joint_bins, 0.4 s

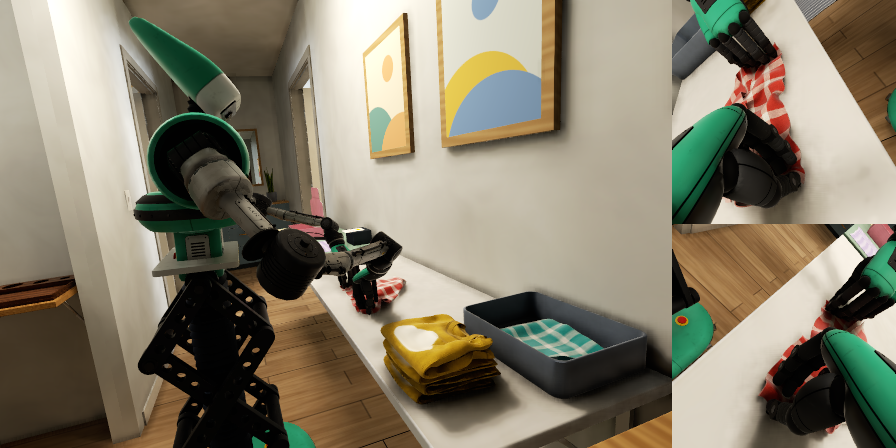R joints 33 42 -51 94 83 -69 -69, 390 -111 15, 0 0 -100, -18 98 0, 12, tips 15 31 125, 21 60 125, 4 55 125, -13 47 121, -28 52 109. L joints 40 50 -65 100 83 -50 -49, 399 109 15, 1 0 -100, -14 99 -1, 5, tips 15 -34 125, 20 -56 125, 4 -52 126, -13 -52 122, -28 -52 110. Torso joints 329. Base. Camera 83 -944 408, 28 95 -16, 95 -29 -9

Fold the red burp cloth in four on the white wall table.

128 128 128 128 128 128 128 0 128 134 128 128 122 129 128 123 129 128 128 128 128 127 128 128 128 128 128 128 128 128 0 128 124 128 128 133 128 128 131 128 128 130 128 128 129 127 128 128 128 128
